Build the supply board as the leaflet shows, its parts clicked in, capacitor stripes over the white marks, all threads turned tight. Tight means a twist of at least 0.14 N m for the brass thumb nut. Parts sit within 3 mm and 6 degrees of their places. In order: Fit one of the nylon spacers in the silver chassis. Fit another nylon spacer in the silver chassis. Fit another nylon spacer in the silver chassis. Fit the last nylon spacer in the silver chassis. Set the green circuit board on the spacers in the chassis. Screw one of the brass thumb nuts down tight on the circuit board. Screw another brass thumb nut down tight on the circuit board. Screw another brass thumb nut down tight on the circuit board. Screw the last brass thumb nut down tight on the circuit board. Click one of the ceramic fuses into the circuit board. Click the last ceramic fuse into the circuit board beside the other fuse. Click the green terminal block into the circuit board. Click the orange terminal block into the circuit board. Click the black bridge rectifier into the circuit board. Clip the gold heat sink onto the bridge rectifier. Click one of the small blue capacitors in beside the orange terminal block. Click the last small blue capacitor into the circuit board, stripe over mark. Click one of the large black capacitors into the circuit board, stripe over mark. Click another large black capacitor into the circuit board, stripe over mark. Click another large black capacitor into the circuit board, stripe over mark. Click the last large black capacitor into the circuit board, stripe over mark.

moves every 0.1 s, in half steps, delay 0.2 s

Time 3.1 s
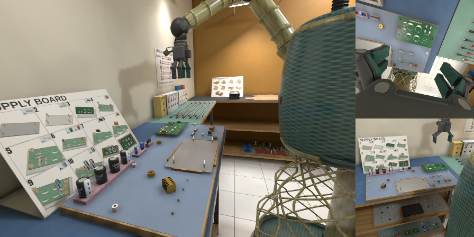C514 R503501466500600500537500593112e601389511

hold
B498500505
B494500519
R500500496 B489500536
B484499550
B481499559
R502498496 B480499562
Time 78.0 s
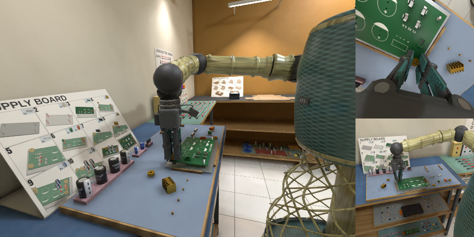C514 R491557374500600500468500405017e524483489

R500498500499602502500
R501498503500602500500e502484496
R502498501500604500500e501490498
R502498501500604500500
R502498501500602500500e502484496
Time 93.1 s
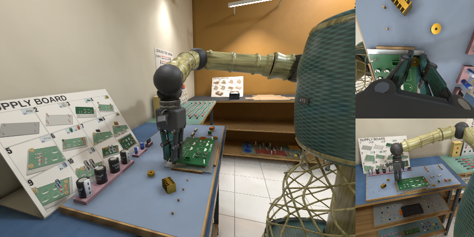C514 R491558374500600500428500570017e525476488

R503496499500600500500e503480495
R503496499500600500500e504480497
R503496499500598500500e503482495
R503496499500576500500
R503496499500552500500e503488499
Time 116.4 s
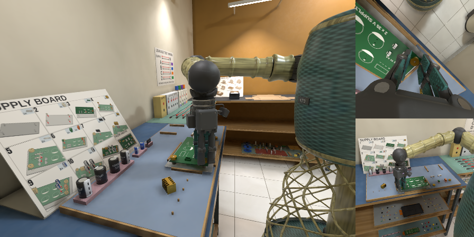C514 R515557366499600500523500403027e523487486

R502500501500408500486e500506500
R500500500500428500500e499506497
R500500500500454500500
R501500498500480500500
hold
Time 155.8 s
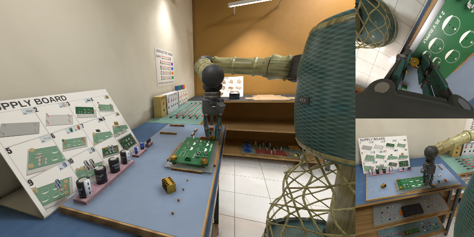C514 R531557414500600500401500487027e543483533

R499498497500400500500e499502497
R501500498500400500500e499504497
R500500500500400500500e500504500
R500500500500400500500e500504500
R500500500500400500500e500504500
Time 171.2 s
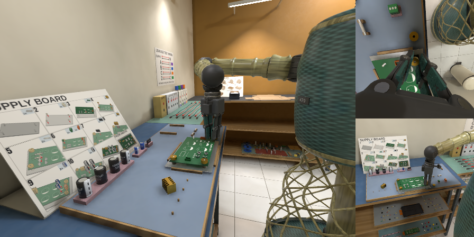C514 R531557414500600500559500419017e543485533

R500498500500600500500e501494498
R500498500500600500500e501492498
R500498500500600500500e501496503
R500498500500602500500e500498500
R500498500500602500500e501496503
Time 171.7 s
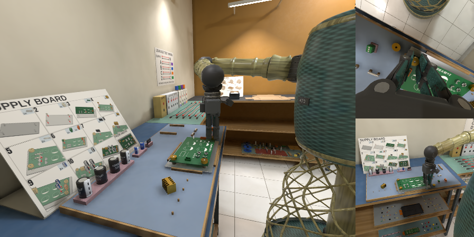C514 R531557414500600500468500405017e543484533

R500498500500600500500e501492498
R500498500500600500500e501492498
R500498500500600500500e501498503
R500498500500600500500e501498503
R500498500500600500500e501494498
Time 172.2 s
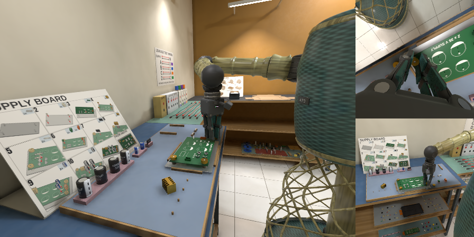C514 R531557414500600500407500464017e543482532

R500498500500600500500e501494498
R500498500500600500500e500494496
R501498498502602501500e498494499
R501498498500600500500e500494500
R501498498500600500500e500494500
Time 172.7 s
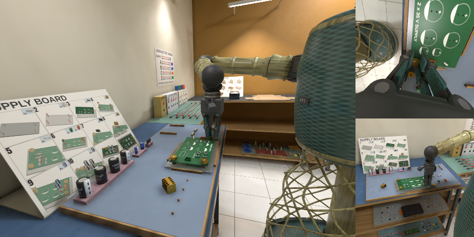C514 R531557414500600500423500564017e543481532

R503498499500602500500e500494496
R503498499500596500500e500494496
R503498499500574500500
R501498498500552500500e499498497
R501498498500542500500
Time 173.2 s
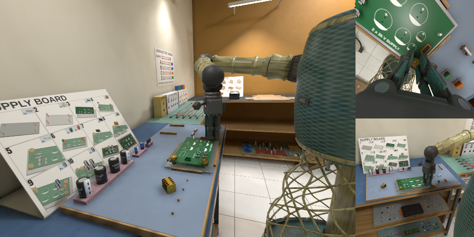C514 R531557414500600500498500600017e543480532

R501498498500540500500
R501498498500540500500e500500500
R501498498500540500500
R501498498500542500500
R501498498500540500500e499500497
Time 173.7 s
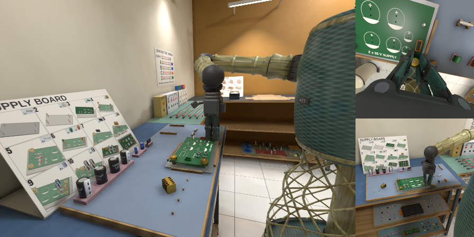C514 R531557414499600500540500591017e543479532

R501498498500530500500
R501498498498518499500
R501498498498514499500
R501498498500516500500
R501498498500516500500
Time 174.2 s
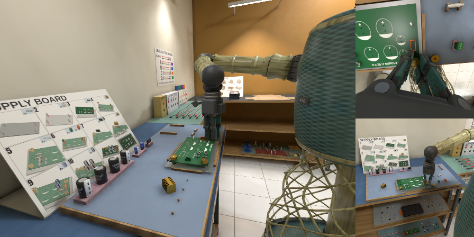C514 R531557414500600500566500575017e543479532

R501498498500514500500
R501498498500514500500e499506502
R501498498500516500500
R501498498500516500500
R501498498500516500500
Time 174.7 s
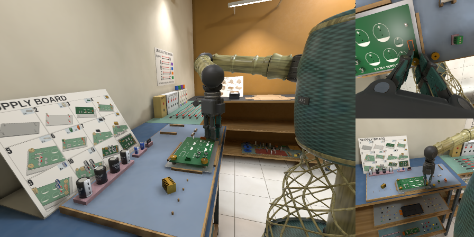C514 R531557414500600500574500567017e543479531

R501500498500500500500
hold
hold
hold
hold
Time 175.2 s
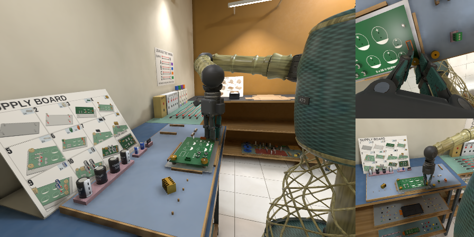C514 R531557414500600500578500562017e543478531

R501498498500498500510
R501496498500498500508
hold
hold
hold
hold
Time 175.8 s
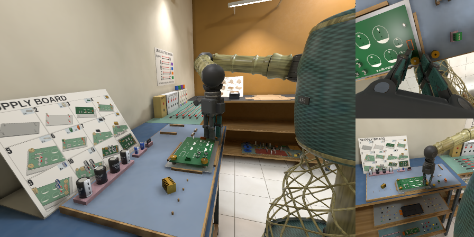C514 R531557414500600500578500563025e543478531

R500500500
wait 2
R500486500500494500500
R501474503500482500508e506492507
R506474510500454500500e510500516
R509482518500426500500e515500520
R509490524500410500500e518502524
R510494525500402500500e518506526
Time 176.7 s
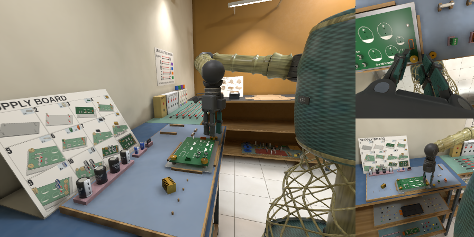C514 R532553415499600500559500581033e545477534

R510498525500400500500e518508526
R510502525500400500500e518510526
R510506525500400500500e518516524
R509510522502404501500e515512520
R508514520503412499500e511514519
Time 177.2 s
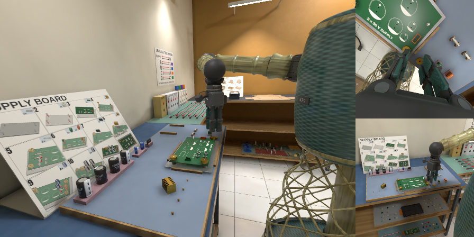C514 R534552422499600499469500595033e550479542

R508516515501422498500e510514516
R505518509500440500500e506510510
R502516505500460500500e503508504
R500510500500480500500e499510502
R501508498500494500500
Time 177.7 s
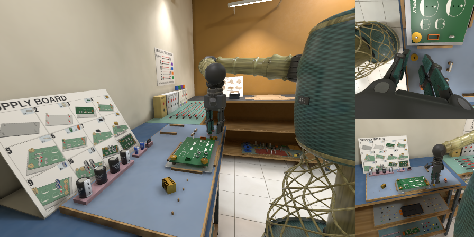C514 R536556427499600499414500552033e553483545

hold
hold
hold
hold
hold
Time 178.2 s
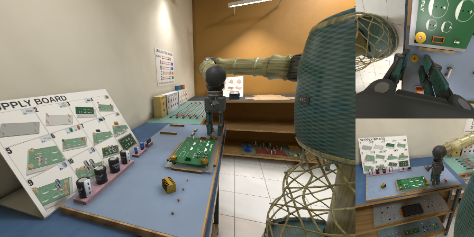C514 R536558427500600499412500547033e552484545

R500510500
R501520498
R501524498
R501522498
R501514498
R500506500
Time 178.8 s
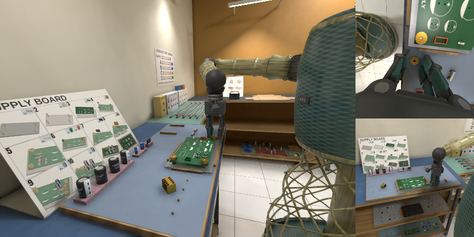C514 R536562427500600499412500547033e552485545

hold
hold
R501500498500500500479
hold
hold
hold
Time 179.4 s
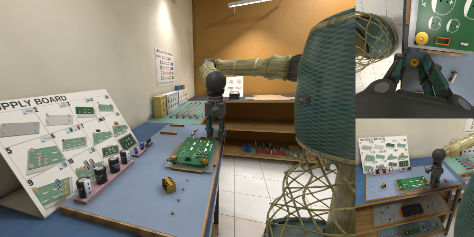C514 R536563426500600499412500547027e551486544

hold
hold
R500488500500490500500
R498476499500478500500e503492499
R496468498502454501500e501490498
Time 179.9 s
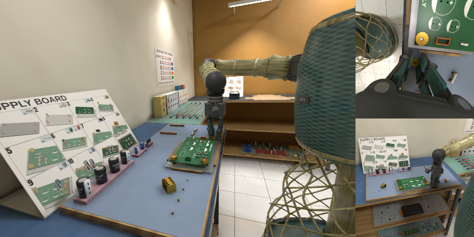C514 R536562426500600499410500544018e552485545

R491466496500430500500e500484496
R483466494500414500500e498482495
R481472493500408500500e496490494
R477474493500404500500e495490491
R474478494500406500500e494492488
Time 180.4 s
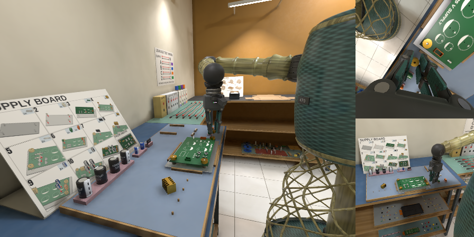C514 R533554425500600499402500479018e551482544

R473482492502404501500e491502491
R469484490502404501500e488502488
R469490492500404500500e491500487
R469492492500404500500e492502489
R469494490500404500500e489510490
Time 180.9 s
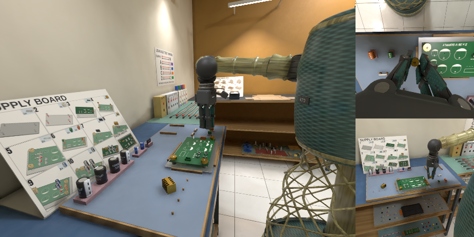C514 R525549423500600500457500410018e549481541

R468498489500404500500e488510488
R465504490500404500500e488510488
R467506491499408502500e490512489
R469508492499418502500e490512489
R475512492500428500500e492508489
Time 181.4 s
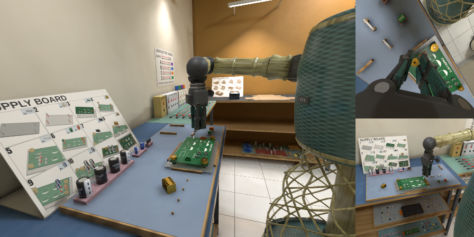C514 R517549421500600500537500407018e546483538

R483514494500446500500e494506493
R491514496500462500500e495512496
R496510498500482500500
R500508500
hold
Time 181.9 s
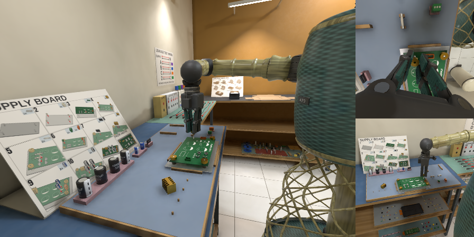C514 R511552420500600500579500439018e544486535

hold
hold
R501500498500498500500
hold
hold
R500500500
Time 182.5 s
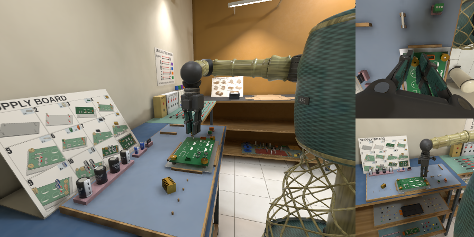C514 R512553420500600500580500440018e544487535

R500504500
R503508499
R503510499
R500510500
R500510500
R500500500
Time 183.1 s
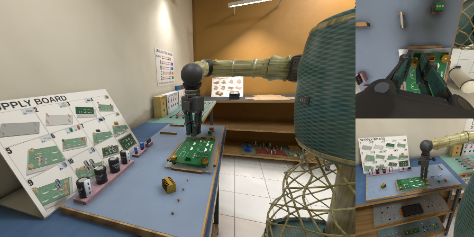C514 R512555420500600500580500440018e544487535

hold
hold
hold
hold
hold
R500500500499498502500
